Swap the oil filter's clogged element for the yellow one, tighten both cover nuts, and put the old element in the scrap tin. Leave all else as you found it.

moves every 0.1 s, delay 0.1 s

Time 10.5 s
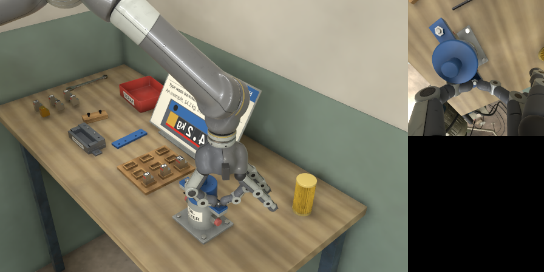C534 R508678448500600500599500512006t500482658i530615665m500511661r470615665e429560482

Ri500492505r500493505
Ri500492505r500495503
R499500500500496500500i500492505r500496502
R499500501500477500500i500493504r500499500
R499500501500457500500r500497501e501490489
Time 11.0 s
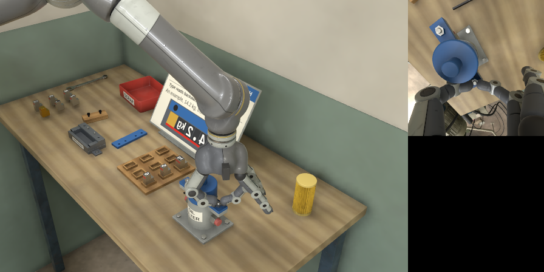C534 R508678448500600500599500514005t500482658i530603673m500511661r470605672e429559482

R499500501500449500500r500495502
R499500501500447500500i500498501r500494503
R499500500500447500500r500494503
R499500500500451500500t500505498m500492496r500496502e501491484
R499500500500470500500t500502500i500501500m500497499r500501500
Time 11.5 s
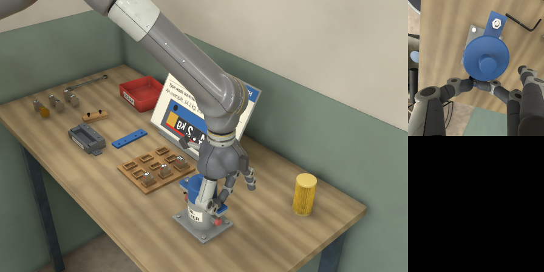C534 R508678449500600500547500588005t500482658i530598675m500511661r470598675e430553473

R500500500500493500500t500499500m500501500r500504498
R500501499501521500500t500497500m500502500r500503498
R500501499501543500500t500496500m500504500
R500500499500552500500t500497500e499512520
R500500500500554500500t500506500i500526482m500499499r500525483
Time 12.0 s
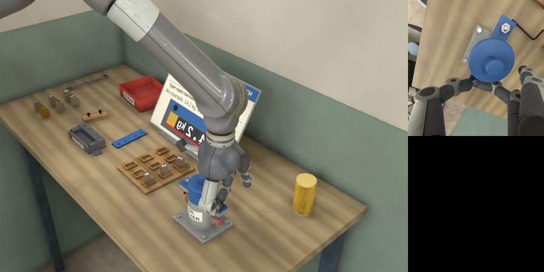C534 R508678449500600500553500585010t500480658i530599675m500513661r470600674e430553473

R500500500500553500500m500499499
R500500499500545500500
R500500499500507500500t500500499m500499500
R500500501500467500500t500501498i500501500m500496498r500499500e501494492
R501500501500450500500t500503498i500493506m500493497r500495504
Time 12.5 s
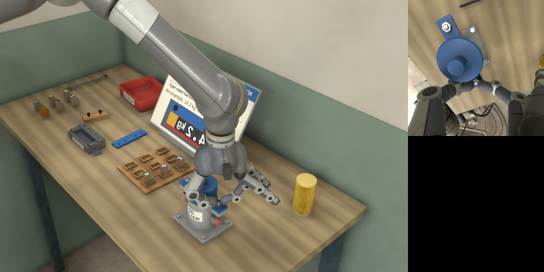C534 R508679449500600500596500528006t500484658i530624658m500514660r470624657e429558480

R500500501500447500500t500506497m500490495r500493506
R500499501500447500500i500490508m500491495r500492506
R500500501500451500500t500505497i500497503m500493496r500495504
R500500501500470500500t500502499i500504497m500498499r500502499e501496492
R500500500500493500500t500499500i500507494m500501500r500505496
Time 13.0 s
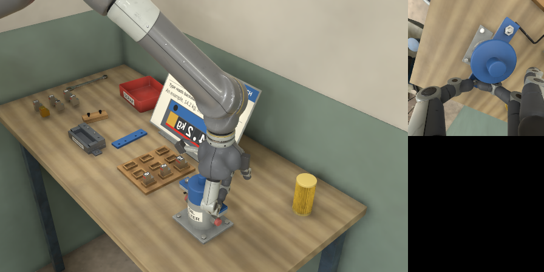C534 R508679449500600500530500595006t500483658i530612668m500512660r470615664e430552471

R500500500500521500500t500497500m500503500
R500500500500544500500t500497500m500504500r500504496
R500500499500552500500i500505496r500506495
R500500499500553500500t500505500i500511491m500496500r500508493e498513519
R500499499500553500500t500506500
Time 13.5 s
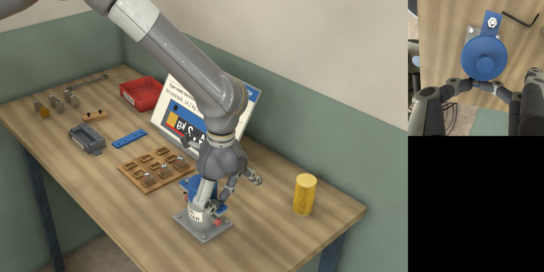C534 R508679449500600500569500572012t500481658i530614666m500516660r470618663e430555476

R500500500500545500500
R500500500500507500500t500501499m500499499
R500500501500466500500t500502498i500499501m500496498r500502498e501493492
R500500501500450500500t500505496i500495504m500492495r500498501
R500500501500447500500t500506496i500491508m500491495r500494505
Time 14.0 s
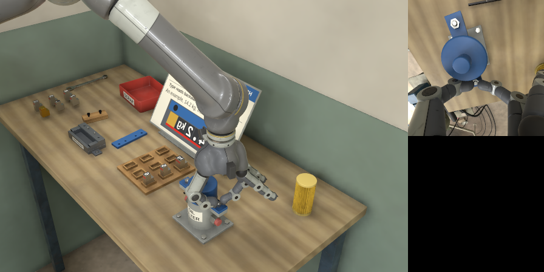C534 R508678449500600500590500545006t500484659i530624657m500513660r470621660e429557480

R500500501500447500500i500492506r500493505
R500500501500451500500t500505497m500493496r500497502
R500500501500470500500t500502499i500502498m500497499r500502499
R501500501500494500500t500499500i500506496m500501500r500502499
R501500500501522500500t500498500m500503500r500502498e500506509
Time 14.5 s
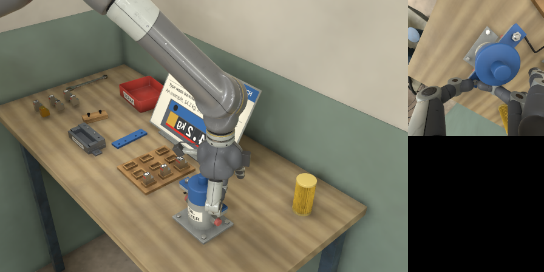C534 R508678449500600500522500597006t500484658i530615664m500513660r470614666e430552471

R500500500501543500500t500497500m500504500r500502498
R500500500500551501500
R499500499500553501500t500501499i500504496m500496500r500510492
R500500499500553500500e498513519
R500500499499546500500m500495500
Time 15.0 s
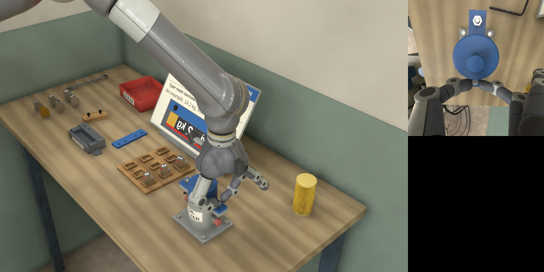C534 R508678449500600500583500556011t500481658i530621660m500515660r470619662e430556478

R500500500499507500500m500499500
R499500500500466500500t500503499i500498502m500497498r500499501
R499500499501450500500i500495505m500496498r500496503
R500500500500447500500i500493506m500495497r500495505e501489484
R500500501500447500500t500504498i500492506m500493496r500494505
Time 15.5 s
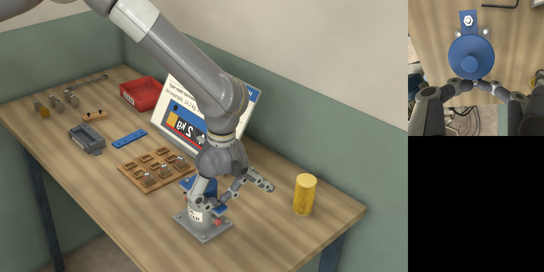C534 R508678449500600500579500562007t500483658i530623659m500513660r470623659e430556477

R500500501500451500500t500505498i500493505m500492496r500492506
R500500500500470500500i500492506r500492506
R500500500500491500500t500506497i500492505m500491495r500492506
Ri500492505m500490495r500492505
Rt500506497i500492505r500493504
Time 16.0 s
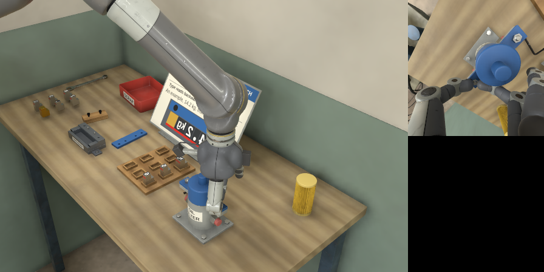C534 R508678449500600500522500598006t500483658i530610668m500512660r470612667e430552471

Rt500505497i500495503m500492496r500497502
R500500500500500500500t500502499i500501500m500497499r500503498
R501500499500503500500t500499500i500505497m500501500r500505497
R501500499500522500500t500498500i500504497m500502500
R500500499500543500500t500496500m500504500r500502499e499509516
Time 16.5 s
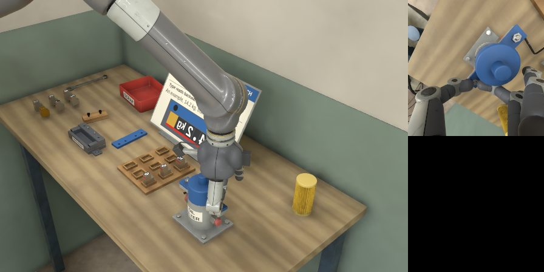C534 R508678449500600500524500597006t500483658i530606671m500512660r470608669e430552471

R499500499500552500500t500498500i500503498m500504500r500502499
R500500500500553500500t500506500i500517487m500495500r500514489
R500500499500553500500t500506500m500495500e498513518
R500500499500545500500t500506500m500495500
R500500500500507500500t500501499i500504497m500497498
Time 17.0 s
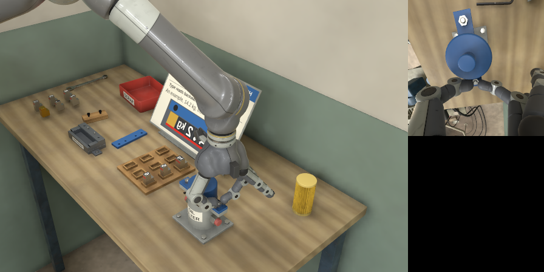C534 R508678448500600500593500537006t500483659i530620660m500513661r470621660e430558480

R500501501500466500500t500503497i500498502m500494496r500499501
R500501501500449500500t500505496i500493506m500491494r500494505e501489486
R500500501500447500500t500506496i500493506m500490494r500491508
R499500501500447500500i500492506r500492507
R499500501501451500500t500504497i500495504m500493496r500496503
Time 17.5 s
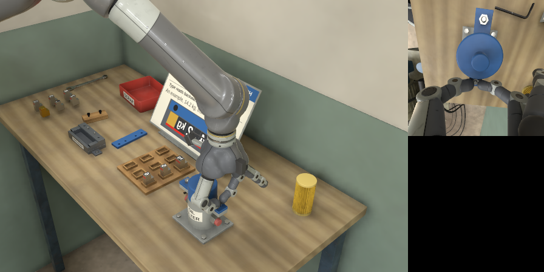C534 R508678449500600500564500577005t500484658i530619662m500513660r470619662e430555475

R499500500501470500500t500501499i500501499m500497499r500502498
R500500500500494500500t500499500i500505496m500501500r500506495e500501501
R500500500500522500500t500498500m500502500r500505496
R500500499500544500500t500496500m500504500
R500500499500552500500t500497500m500504500
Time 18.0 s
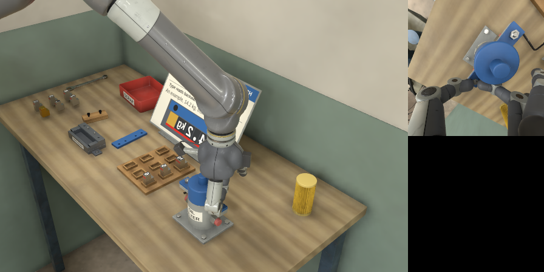C534 R508678449500600500536500593007t500483658i530619662m500513660r470619662e430553472

R500500500500553500500t500505500i500505496m500495500r500505496e498513521
R499500500500553500500i500505496m500495500
R500500500500545500500t500506500m500495500
R500500500500507500500t500501499m500498499
R501500500500467500500t500503497i500497503m500495496r500499501
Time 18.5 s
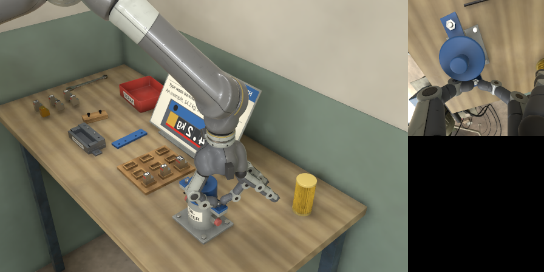C534 R508678448500600500597500522005t500484659i530624658m500513661r470624658e429559482

R501501500500449500500i500494505r500496503
R500500501500446500500t500504497i500493505m500494497r500494505e502490484
R500500501500447500500i500495504m500493497r500494505
R500500501500451500500t500503498i500496503m500495498r500495504
R500500500500470500500t500501499i500501500m500498499r500501500
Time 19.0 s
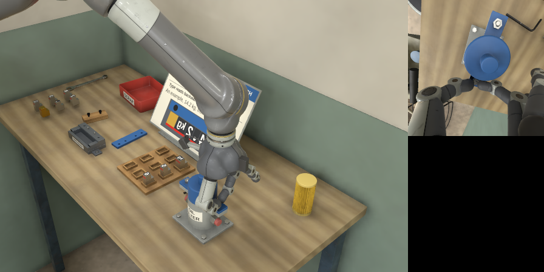C534 R508678449500600500547500588006t500484658i530617663m500513660r470619662e430554474

R500500500500494500500t500499500i500503498m500501500r500504497
R500500500500521500500t500498500m500503500
R500500499500543500500t500497500m500504500e499509516
R500500499500552500500
R500500500500553500500t500505500i500505495m500495500r500503497
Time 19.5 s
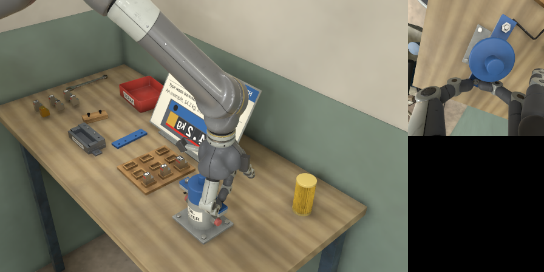C534 R508678448500600500553500585009t500482658i530620662m500515660r470621660e430554474

R500500499500554500500m500495500e498513518
R499500499500546500500t500506500m500495500r500503497
R500500501500507500500t500501499m500498499
R501500501500466500500t500503497i500503498m500495496r500502498
R501501501501449500500t500505496i500499501m500491495r500497502e501489485
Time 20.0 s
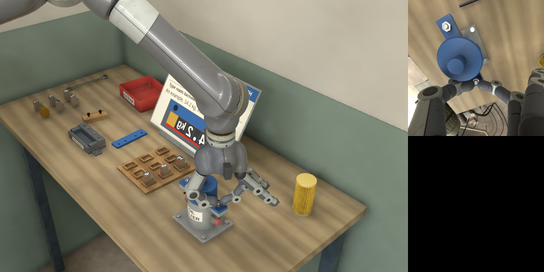C534 R508678448500600500596500527006t500484659i530620661m500513661r470621660e429559481

R500500501500446500500t500506496i500494505m500490494r500494505
R500500501500447500500i500491507r500493505
R499500501500451500500i500491507r500495504
R499500501500470500500i500494504r500496503
Ri500496503r500494504
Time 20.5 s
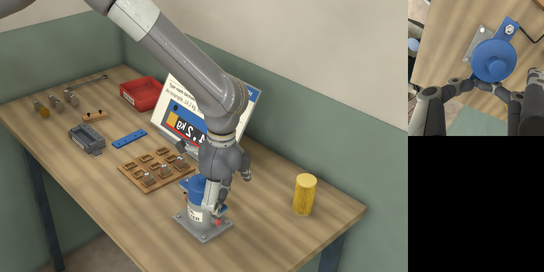C534 R508678449500600500530500595005t500484658i530613667m500513660r470612667e430552472

R499500500500499500500i500497502r500497502
Ri500496502
Ri500498501r500498501
Rt500504497m500493496r500499501
Rt500502499i500502499m500497499
R499500500501504500500t500499500m500501500r500501499
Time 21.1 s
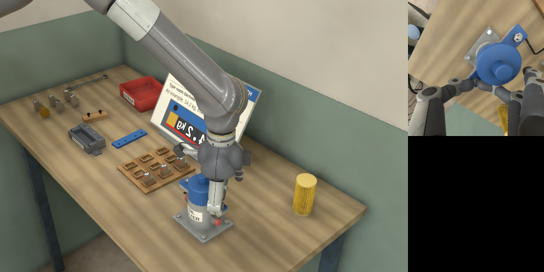C534 R508678449500600499521500598005t500484658i530607671m500513660r470606671e430552471

R500500500500523500500t500498500m500502500e500506509
R500500499500543500500t500496500m500504500
R500500500500552500500t500497500
R500500499500553500500t500505500i500516487m500495500r500518486e499514520
R500500499500553500500m500495500
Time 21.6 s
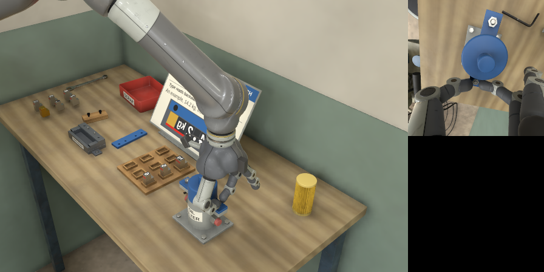C534 R508678449500600500570500571012t500481658i530608670m500516660r470607670e430555476

R500500500500545500500m500495500
R500500501500507500500t500501499m500498499
R500501501500467500500t500503497i500498502m500495497r500498502
R500501501500449500500i500494505r500493506e502489485
R500500501500446500500t500505497i500492506m500493496
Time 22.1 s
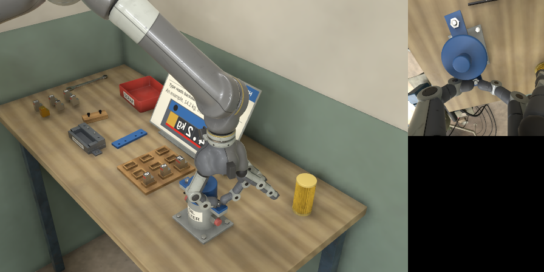C534 R508678448500600500590500544006t500484659i530624658m500513661r470624657e429557479

R500500501500447500500i500492506r500492506
R500500501500452500500t500504498i500496503m500494497
R500500501500470500500t500501499i500502499m500498499r500501499
R500500500500493500500t500499500i500505496m500501500r500505496e500501500
R500500500500521500500t500497500i500504497m500502500
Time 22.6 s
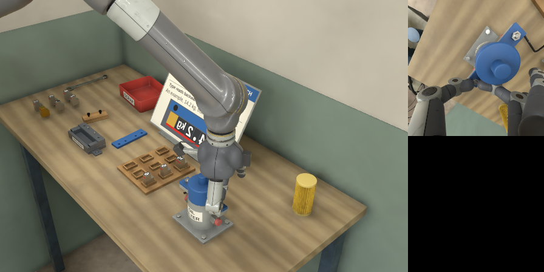C534 R508678449500600500523500597006t500484658i530616664m500513660r470615665e430552471

R500500500500544500500t500496500m500504500r500503498
R500500499500553500500t500497500
R500500498500553500500t500506500i500505496m500495500r500505496e499513518
R500500499500552500500t500506500m500495500
R499500500500545500500t500506500m500495500
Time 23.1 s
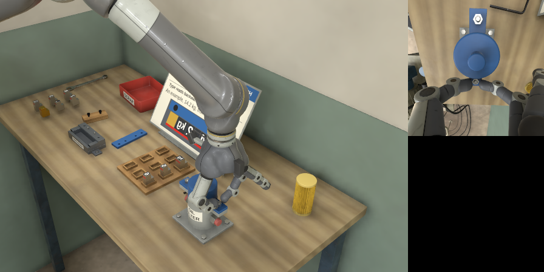C534 R508678448500600500583500556010t500482658i530621660m500515660r470622660e430557478

R500500501500507500500t500501498m500498498
R501501501500467500500t500503497i500498502m500494496r500498502e501493491
R501501501501449500500i500495504r500495504
R500500501500447500500t500505497i500493506m500494497r500493506
R499500501500447500500i500493506m500493496r500493505e501489484
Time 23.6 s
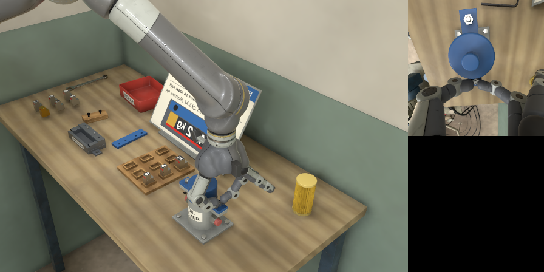C534 R508678448500600500578500562006t500484658i530622659m500513660r470622659e430556477

R499500501500451500500t500504498m500494497r500495504
R500500501500470500500t500501499i500501499m500498499r500501499
R500500500500494500500t500499500i500504497m500501500r500505496
R500500500500522500500t500497500m500502500
R500500499500544500500t500496500m500504500e499509515
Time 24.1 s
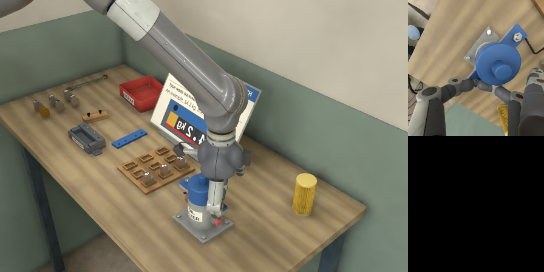C534 R508678449500600500523500597006t500484658i530617664m500513660r470618663e430552471

R500500499500552500500t500497500i500502498
R500500499500553500500t500506500i500505496m500495500r500504496
R499500499500553500500t500506500m500495500r500504496e498513519
R499500500500545500500t500506500m500495500
R500500501500507500500t500501499m500498499
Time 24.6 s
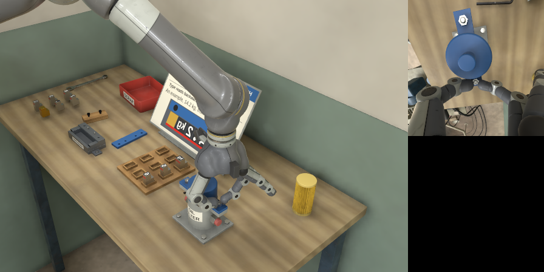C534 R508678448500600500593500537006t500484659i530623658m500513661r470623658e429558480

R501500501501466500500t500502497i500497502m500495496r500498502
R501501501501449500500t500503497i500494505m500494496r500496504e502489484
R500500501500447500500t500505497i500493506m500493496r500494505
R500500501500447500500i500492506r500492506
R500500501500451500500i500492506m500492496r500492506
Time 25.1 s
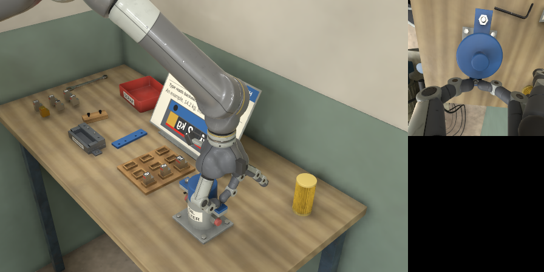C534 R508678449500600500564500577006t500484658i530619661m500513660r470621660e430555476

R500500500500470500500t500506497i500492506m500491496r500492506
R500500500500490500500i500492505r500492505
Rt500507496i500492505m500490495r500492505
Ri500493504r500492505
Rt500505497i500495503m500492496r500495503
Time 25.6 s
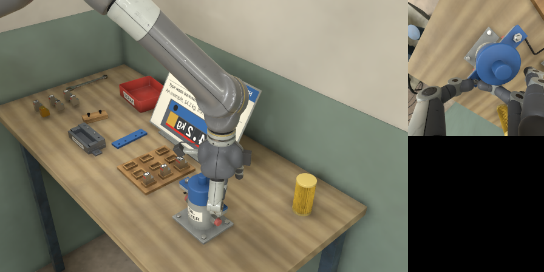C534 R508678449500600500521500598005t500484658i530607670m500513660r470608669e430552471

Rt500502499i500501500m500497499r500501499
R500500500500504500500t500499500i500504498m500501500r500505497
R500501500500522500500t500497500m500502500e499506510
R500501499500543500500t500496500m500504500
R500500500500552500500i500501499
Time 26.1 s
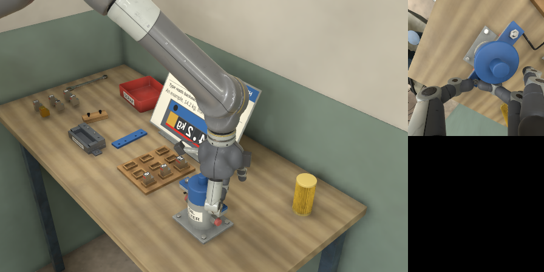C534 R508678449500600500529500596006t500484658i530606671m500513660r470607669e430553473

R500499499500552500500t500506500i500518486m500499500r500516488e498511518
R499500499500552500500m500499500
R499500500500545500500
R500500501500508500500t500501498m500499499
R501501501500467500500t500502498i500498501m500496498r500498502e501493491
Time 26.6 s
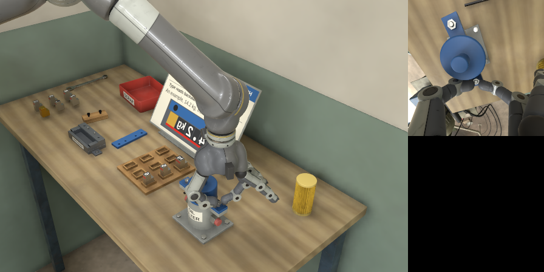C534 R507678448500600500597500522006t500485659i530623658m500515660r470623658e429559481

R502500501500449500500t500502498i500493506m500495498r500494505
R501500501500445500500t500503498i500493506m500495498r500493506
R501500501500446500500i500493506m500494497r500492506e501489483
R500500501501451500500m500496498r500495504
R500500501501469500500t500501499i500501499m500499499r500501499
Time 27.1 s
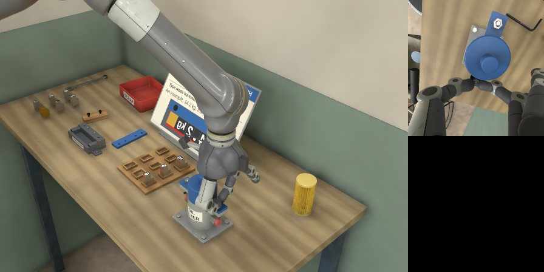C534 R508678448500600499547501588006t500485658i530617663m500514660r470617663e430554474

R500500501500493500500t500499500i500504496m500501500r500505496
R500500500500522500500t500498500m500503500
R500500500500544500500t500497500e499510517
R500500499500552500500t500497500i500502499
R500500500500553500500t500505500i500506496m500496501r500505496
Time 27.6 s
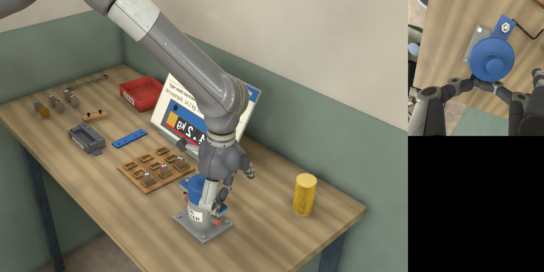C534 R508678449500600500554500584010t500483658i530619661m500516660r470619661e430554474

R500500499500553500500
R500500499500545500500t500502500m500495500e498512516
R500500501500507500500m500499499
R501501501500467500500t500502498i500499501m500496498r500499501
R500501500500449500500t500504497i500496503m500495497r500495504
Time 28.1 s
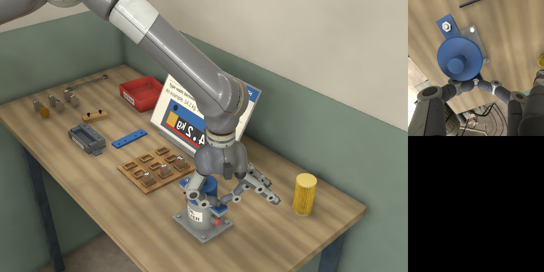C534 R508678448500600500596500527006t500484659i530625657m500513661r470624657e429559481

R500500500500446500500i500494505m500494497r500493506
R500500501500446500500t500505498i500493506m500493497r500492506e501490484
R500500501500451500500t500504498m500495497r500495504
R500500501500470500500t500501499i500500499m500498499r500501499
R500500500500494500500t500499500i500504497m500501500r500505496
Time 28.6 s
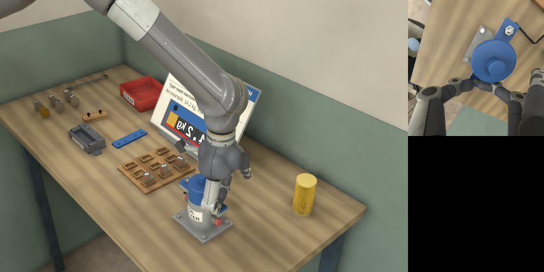C534 R508678449500600500530500595006t500484658i530618663m500513660r470616664e430553472

R500500500500522500500t500497500m500503500
R500500499500543500500t500496500m500504500
R500500500500552500500t500497500e499512519
R500500499500553500500t500506500i500503497m500495500r500504496
R500500500500552500500t500506500m500495500
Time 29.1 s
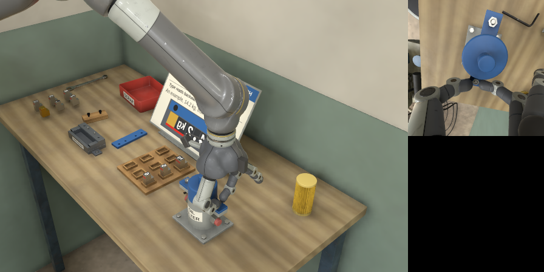C534 R508678448500600500570500571012t500481658i530622660m500516660r470620660e430555477

R500500499500545500500t500506500m500495500
R500500500500507500500t500501499m500499499e499503504
R501501501500467500500t500502497i500498502m500495497r500499502
R501501501500449500500t500505496i500493506m500492495r500496504
R500500501500447500500t500506496i500493506m500490495r500493506
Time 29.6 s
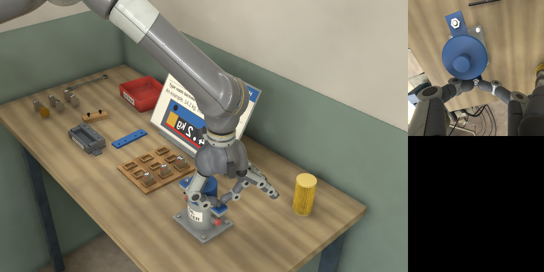C534 R508678448500600500594500535006t500484659i530625657m500513660r470624657e429558480

R500500501500447500500i500492506r500492506e501490485
R500500501500451500500i500492506r500492506
R500500500501470500500i500492506r500492506
R500500500i500492505r500492505
Ri500492505r500492505
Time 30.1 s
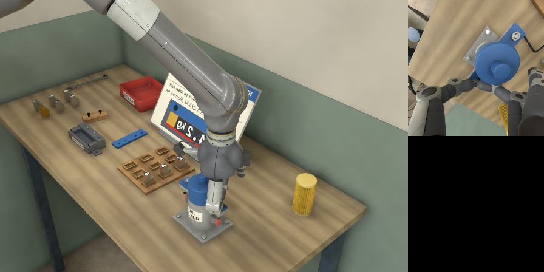C534 R508678449500600500522500597005t500484658i530612667m500513660r470613666e430552471

Ri500492505r500492505
Rt500505497i500495503m500493496r500495503
R500500500500500500500t500502499i500501499m500497499r500501499
R500500500500503500500t500499500i500505497m500501500r500505497
R500500500500522500500t500497500m500502500
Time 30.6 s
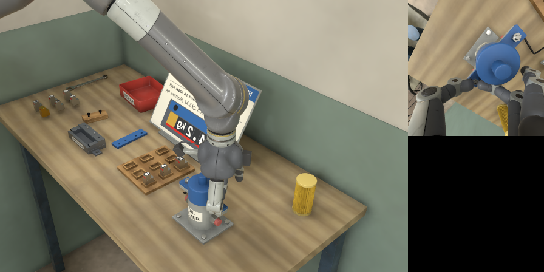C534 R508678449500600500522500598005t500484658i530603672m500513660r470604672e430552471

R500501499499543500500t500496500m500504500
R500501499499552500500t500497500e499512519
R500500500500553500500t500506500i500517487m500499500r500516488
R499499500500553500500m500499500e498513519
R499500499500545500500m500499500
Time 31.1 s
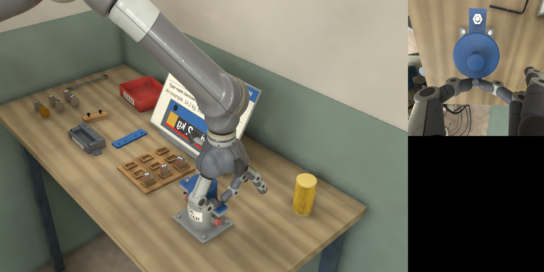C534 R508678448500600500583500556011t500481658i530612667m500516660r470613666e430556478

R500501501500507500500t500500499i500504497m500498499r500503497
R501500501500466500500t500502497i500496503m500495497r500496503
R502500501501449500500t500501498i500493506m500496498r500493506e501489485
R501500500501446500500t500503498i500493506m500495498r500493505
R500500501500446500500t500504498i500492506m500495498r500492506
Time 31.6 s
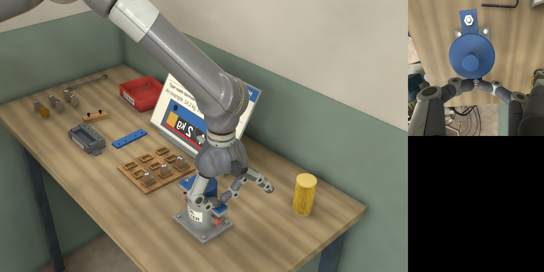C534 R508678448500600500579500561006t500484658i530620661m500513659r470620661e430556478

R500500501500451500500t500503498i500495504m500496498r500495503
R500500501500470500500t500501499i500501499m500499499r500502499
R500500501500494500500t500499500i500505496m500501500r500505496
R500500500500522500500t500498500m500503500r500505497
R500500500500544500500t500497500e499509516
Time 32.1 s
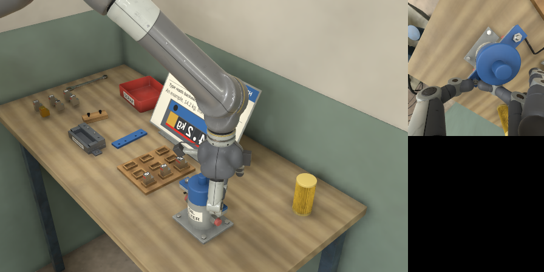C534 R508678449500600500523500597006t500484658i530616664m500513659r470616663e430552471

R500500499500552500500i500502498r500501499
R500500499500552500500t500505500i500506495m500496501r500505495e498513519
R500500499500552500500
R500500500500546500500m500495500r500505496
R500500501500507500500t500500499m500499499
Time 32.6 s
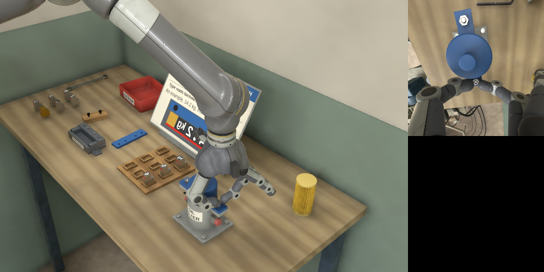C534 R508678448500600500593500538006t500484658i530623658m500514660r470623658e429558481

R500501501500466500500t500502497i500498502m500496497r500498502
R500501501500449500500t500505496i500493505m500492495r500494506e501489486
R500500501500447500500t500506497i500493506m500490495r500493506
R500500501500448500500t500506497i500492506r500493506
R500500501500451500500t500505498m500493497r500495504
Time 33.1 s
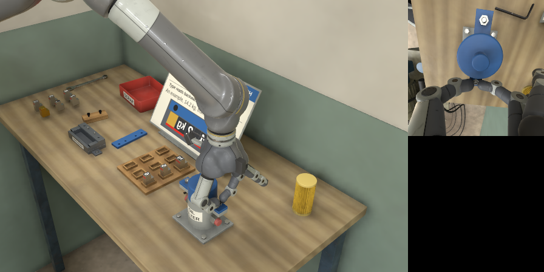C534 R508678449500600500564500577006t500484658i530619662m500513660r470620661e430555476

R500500500500470500500t500502499i500500499m500498499r500503498
R500500500501494500500t500499500i500504497m500501500r500506495
R500500500500521500500t500497500m500503500e501506509
R500500499500543500500t500497500m500504500
R500500500500552500500
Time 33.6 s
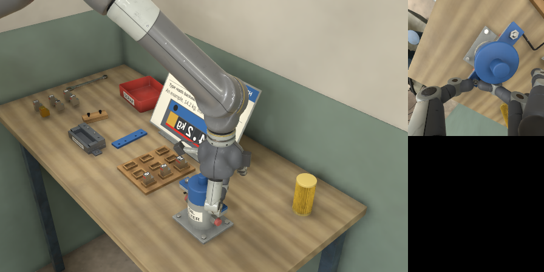C534 R508678449500600500536500593007t500483658i530619662m500514660r470620661e430553473

R500500499500554500500t500505500i500506495m500495500r500504496e498513519
R500500499500553500500t500506500m500495500
R500500500500545500500t500506500m500495500
R500500501500507500500t500501499i500501499m500498499
R500501501500466500500t500503497i500498502m500495497r500502498e501493492
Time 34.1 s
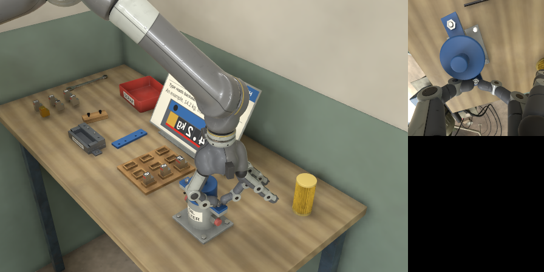C534 R508678448500600500598500522005t500484659i530625657m500513661r470620661e429559482

R501501501500449500500t500505496i500494505m500491495r500498501
R500501501500447500500t500506496i500493506m500490494r500495504
R500500501500447500500i500492506m500491495r500494505
R500500501500451500500i500492506r500496503e501491485
R500500501500470500500i500492506r500497502
